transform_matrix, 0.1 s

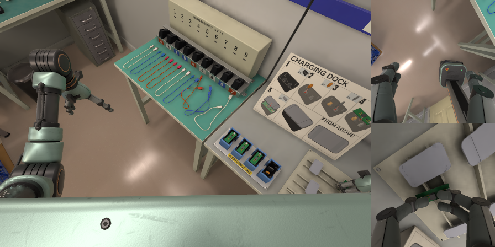R 247 -689 821, 8 6 -99, -33 94 3, 14, tips 0 -16 130, 12 15 131, -12 15 131. L 505 359 1050, 0 0 -100, 0 -100 0, 126, tips 0 75 145, 12 -74 147, -12 -74 147. Base. Camera 118 -2 1645, 47 -1 -88, -1 -100 0
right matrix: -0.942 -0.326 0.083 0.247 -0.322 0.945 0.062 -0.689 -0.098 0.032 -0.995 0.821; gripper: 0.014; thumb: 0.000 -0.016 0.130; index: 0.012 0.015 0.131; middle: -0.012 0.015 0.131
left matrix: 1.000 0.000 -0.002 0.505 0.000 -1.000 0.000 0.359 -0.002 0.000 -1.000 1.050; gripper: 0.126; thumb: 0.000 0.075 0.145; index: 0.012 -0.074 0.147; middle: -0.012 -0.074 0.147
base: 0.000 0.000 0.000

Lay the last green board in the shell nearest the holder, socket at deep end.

right matrix: -0.942 -0.326 0.082 0.247 -0.322 0.945 0.062 -0.689 -0.098 0.032 -0.995 0.821; gripper: 0.003; thumb: 0.000 -0.010 0.130; index: 0.012 0.010 0.131; middle: -0.012 0.010 0.131
left matrix: 1.000 0.000 -0.003 0.506 0.000 -1.000 0.000 0.359 -0.003 0.000 -1.000 1.050
